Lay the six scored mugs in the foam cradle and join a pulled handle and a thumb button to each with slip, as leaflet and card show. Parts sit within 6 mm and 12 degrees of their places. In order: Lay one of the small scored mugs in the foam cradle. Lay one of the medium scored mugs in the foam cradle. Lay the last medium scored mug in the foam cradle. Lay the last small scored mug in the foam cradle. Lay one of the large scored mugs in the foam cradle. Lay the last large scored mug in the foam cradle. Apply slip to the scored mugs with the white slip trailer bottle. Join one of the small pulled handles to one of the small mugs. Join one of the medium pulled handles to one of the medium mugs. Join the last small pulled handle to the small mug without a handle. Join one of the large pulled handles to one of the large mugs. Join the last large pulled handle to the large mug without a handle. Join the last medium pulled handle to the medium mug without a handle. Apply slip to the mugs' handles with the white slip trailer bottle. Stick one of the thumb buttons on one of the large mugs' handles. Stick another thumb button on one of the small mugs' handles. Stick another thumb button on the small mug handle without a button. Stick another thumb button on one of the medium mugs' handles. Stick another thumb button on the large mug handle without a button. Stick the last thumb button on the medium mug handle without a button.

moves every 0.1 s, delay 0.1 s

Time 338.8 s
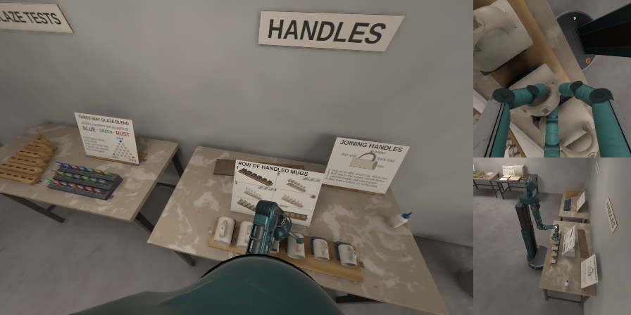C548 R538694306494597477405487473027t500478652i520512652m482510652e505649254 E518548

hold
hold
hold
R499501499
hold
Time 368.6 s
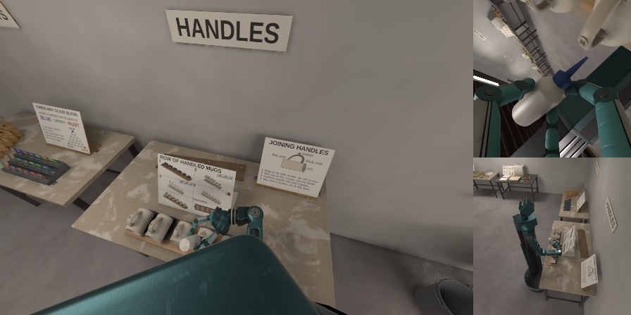C548 R460672300424535445565536432044t500464652i523513651m475514651e512648255 E570548

Rt501518494i490486494m501488498
R499500500t501518494i490486494m501488498
Rt501518494i490486494m501488498
Rt501518494i490486494m501488498
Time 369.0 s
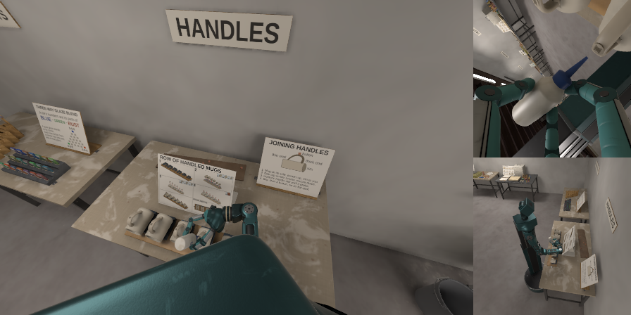C548 R457672301426535443567535435044t500464652i523513651m475514651e511647257 E570548

Rt501518494i490486494m501488498
R500502498t501518494i490486494m501488498
R499505497t501518494i490486494m501488498
R500506498t501518494i490486494m501488498
R501505501t501518494i490486494m501488498
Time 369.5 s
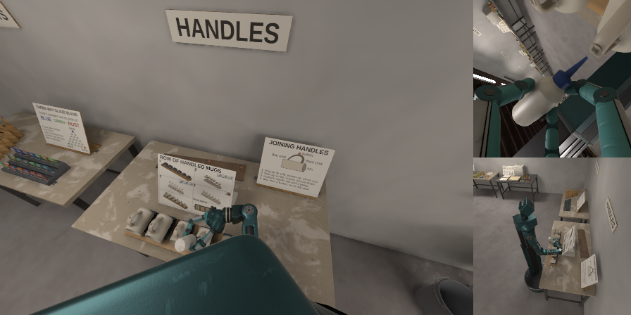C548 R456673300426535443567536435044t500464652i523513651m475514651e511647257 E570548

R502504502t501518494i490486494m501488498
R501503502t501518494i490486494m501488498
Rt501518494i490486494m501488498
R500499500t501518494i490486494m501488498
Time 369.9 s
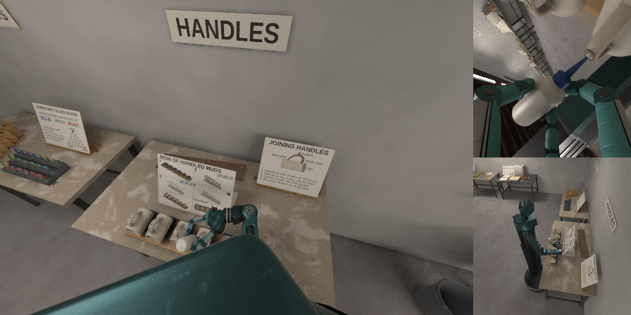C548 R457675301426535443567536435044t500464652i523513651m475514651e511647258 E570548

R499496498t501518494i490486494m501488498
R497494498t501518494i490486494m501488498
R491493501t501518494i490486494m501488498
R483493506t501518494i490486494m501488498
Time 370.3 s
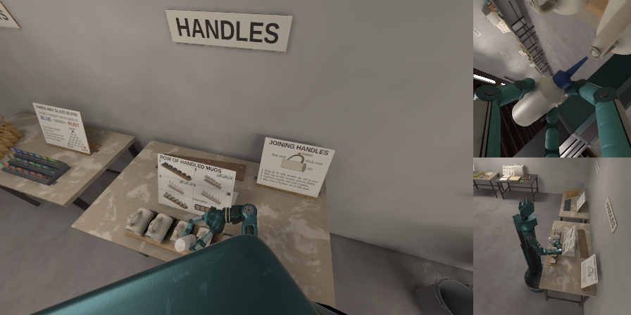C548 R456674300426535443567535435044t500464652i523513651m475514651e511647257 E570548

R474497510t501518494i490486494m501488498
R467501512t501518494i490486494m501488498
R466500512t501518494i490486494m501488498
R468498512t501518494i490486494m501488498
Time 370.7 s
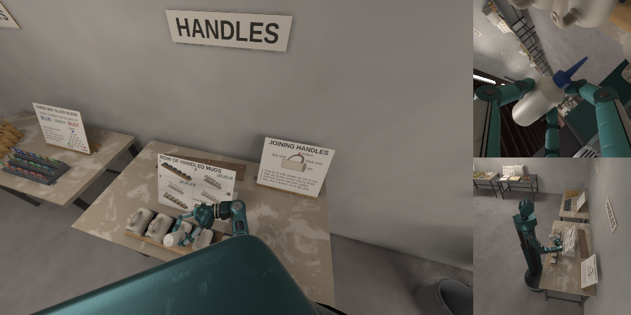C548 R443673305426535442567535435044t500464652i523513651m475514651e508646262 E570548

R472497510t501518494i490486494m501488498
R477496507t501518494i490486494m501488498
R483498505t501518494i490486494m501488498
R488500504t501518494i490486494m501488498
